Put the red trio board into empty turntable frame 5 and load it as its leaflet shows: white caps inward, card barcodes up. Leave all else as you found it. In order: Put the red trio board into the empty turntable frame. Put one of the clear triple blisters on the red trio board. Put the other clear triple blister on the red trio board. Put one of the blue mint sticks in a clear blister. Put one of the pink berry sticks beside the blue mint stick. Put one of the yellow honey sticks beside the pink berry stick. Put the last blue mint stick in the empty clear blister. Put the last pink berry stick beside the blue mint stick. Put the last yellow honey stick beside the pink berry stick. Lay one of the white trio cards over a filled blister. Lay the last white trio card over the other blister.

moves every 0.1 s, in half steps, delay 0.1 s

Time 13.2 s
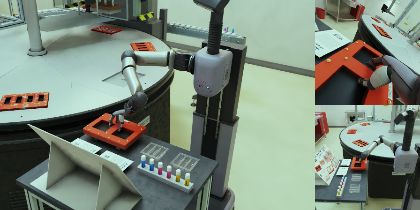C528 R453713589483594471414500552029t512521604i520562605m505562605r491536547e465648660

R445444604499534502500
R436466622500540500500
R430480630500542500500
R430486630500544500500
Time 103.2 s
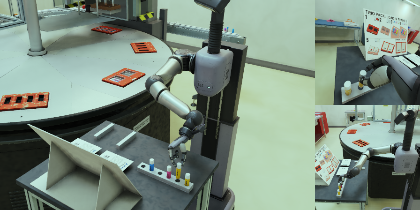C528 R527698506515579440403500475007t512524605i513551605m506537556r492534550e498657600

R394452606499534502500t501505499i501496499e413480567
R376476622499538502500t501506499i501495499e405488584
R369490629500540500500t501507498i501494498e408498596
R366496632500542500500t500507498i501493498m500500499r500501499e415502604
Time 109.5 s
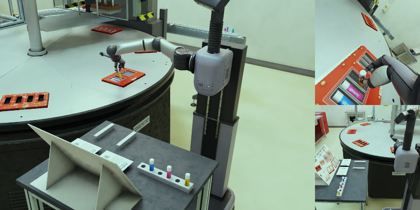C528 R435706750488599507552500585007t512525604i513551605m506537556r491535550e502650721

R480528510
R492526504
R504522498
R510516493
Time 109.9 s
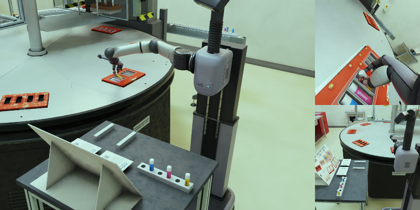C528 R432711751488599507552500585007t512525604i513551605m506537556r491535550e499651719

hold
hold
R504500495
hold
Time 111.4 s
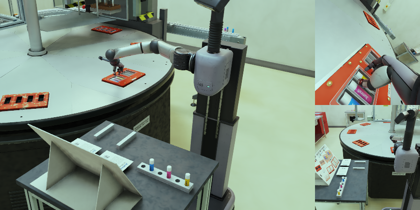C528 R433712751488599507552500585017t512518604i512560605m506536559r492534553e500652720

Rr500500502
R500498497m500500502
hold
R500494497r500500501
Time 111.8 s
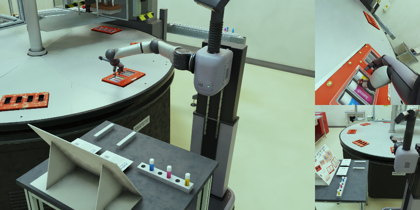C528 R433712751488599507552500585018t512518604i513561605m505536561r492534555e500652720

R501486498
R500468487500498503500
R495444466501494506500
R488438429500486510500
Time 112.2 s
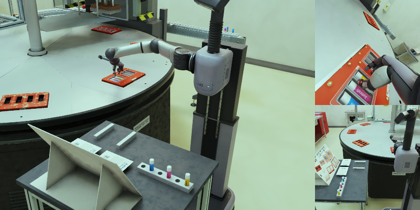C528 R433709749487599507551501586018t512518604i513561605m505536562r492534556e501650720

R479448384501476516500
R472466347502468521500
R467480326502464527500
R465486319501462528500
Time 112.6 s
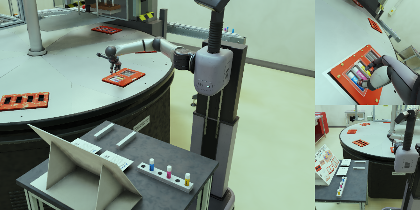C528 R429702729476597505538504592018t512518604i513561605m505536562r492534556e503649721

R465486317501460528500
R465486317500460527500
R465486317500460527500
R466488318500460527500
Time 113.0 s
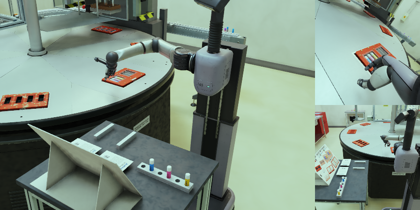C528 R422700701461592499517508598018t512518604i513561605m505536562r492534556e498650718

R469488317500460527500
R477490316500458527500
R487490316501456526500
R500492316500452523500
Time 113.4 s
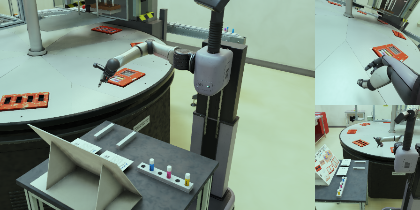C528 R418698672450586490493508599018t512518604i513561605m505536562r492534556e488650711

R513492315499450522500
R526494318498448519500
R538494321497446518500
R549496324498444516500
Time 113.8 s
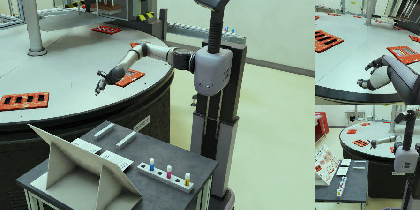C528 R420697643445580475466506594018t512518604i513561605m505536562r492534556e479651700

R559496327498444513500
R569498330499442512500
R577498333500442510500
R585500336498440509500e464506414
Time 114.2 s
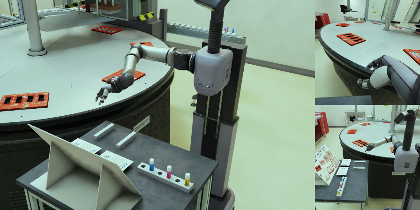C528 R430697616450576458438503579018t512518604i513561605m505536562r492534556e472651688

R589500340500440507500e470508413
R596500344501440506500e474512411
R601500348502440504500
R608504351500440503500
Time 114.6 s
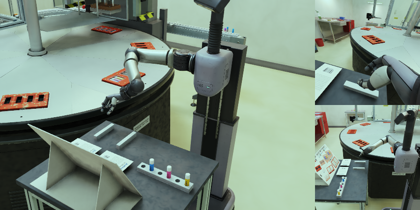C528 R444697590464575445416500555018t512518604i513561605m505536562r492534556e467652674

R611504354500440503500
R616504357500440500500
R617502360502440501500e500508400
R619502364503440500500
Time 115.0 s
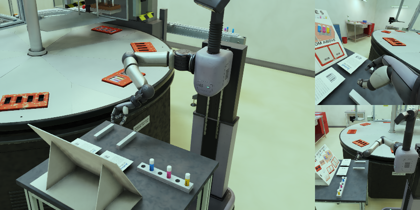C528 R462698567482575436403499526018t512518604i513561605m505536562r492534556e465653657

R621504368503442500500
R616504377501444498500
R608504388501450498500
R593502405501456498500
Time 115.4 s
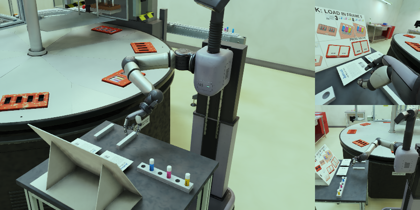C528 R481699547502576435400499495018t512518604i513561605m505536562r492534556e468653641

R579502421501464498500e521502436
R561500438501472498500e516508455
R546500455501480498500e513506465
R531498471500486500500
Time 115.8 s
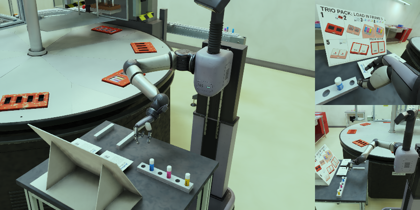C528 R492699536514576437402500478018t512518604i513561605m505536562r492534556e471654632

R519500484
R509498494500496500500
R504498498
hold
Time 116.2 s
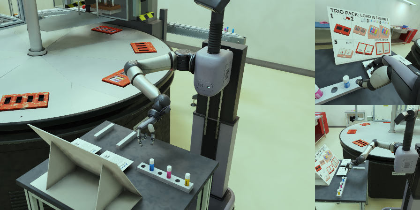C528 R494699534517577438403500475018t512518604i513561605m505536562r492534556e471654631

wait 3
R503500502
R505500504
hold
hold
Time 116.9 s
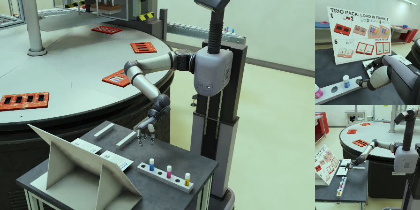C528 R494699534517576438403500475018t512518604i513561605m505536562r492534556e471654631

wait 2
R507504490
R513512480502500501500
R523524460503500502500
R529532444505500504500
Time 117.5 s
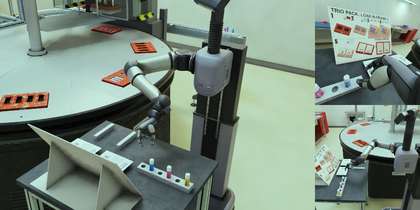C528 R495700533516577438403500475018t512518604i513561605m505536562r492534556e473655628

R531542438
R529546441504500501500
R521544458
R514538475502500501500
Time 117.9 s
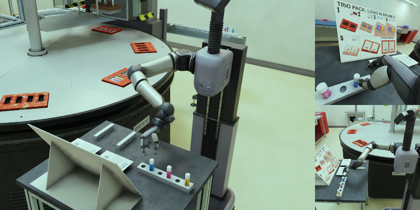C528 R499707524516578440403500475018t512518604i513561605m505536562r492534556e479658619

R507524490
hold
hold
hold
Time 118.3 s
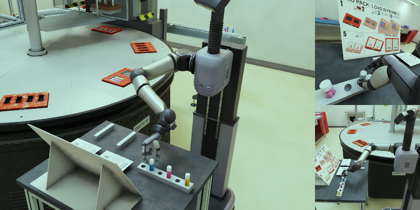C528 R500711522515579440403500475018t512518604i513561605m505536562r492534556e480659617

hold
Rt501508500i500492500
Rt501503500i500497500
Rt501507499i501493499m500501499r500500498
Rt500504500i500494500m500501501r500499500
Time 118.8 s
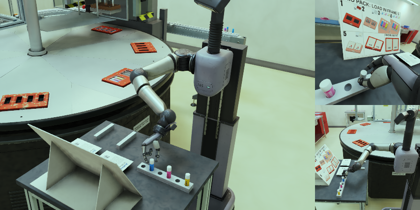C528 R500711522515579440403500475011t513522604i513556605m505536562r492534556e480659617

Ri500496500
Rt499500500i499500500m500500501r500500501
Rt500502499i500497499
R503500500t501506498i501492498m500500497r500501498
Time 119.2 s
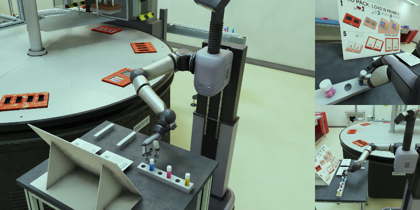C528 R500711522515579440403500475008t513525604i513553605m505537563r492533556e480659617

Rt501510497i502489496
Ri502491497r500500497
Rt501511497i502490497m500500497
Rr500500498
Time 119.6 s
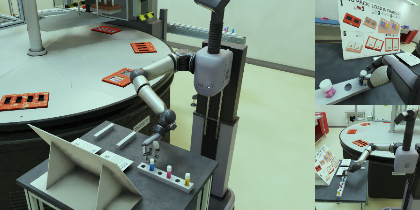C528 R500711522515579440403500475006t513526604i514551605m505537560r492534553e480659617

Ri501490497m500500497r500500498
Rm500500497r500500498
hold
Rm500500498r500500498
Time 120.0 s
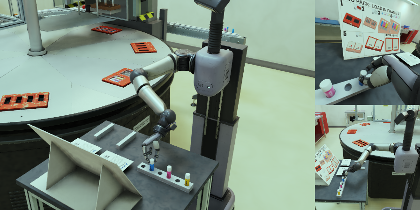C528 R500711522515579440403500475006t513526604i513551605m505537556r492534551e480659617

Rm500500498r500501498
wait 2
R502476501t501509498i501491497m500501499r500501498e495498506
R502450501
R500410503t501508498i501492497
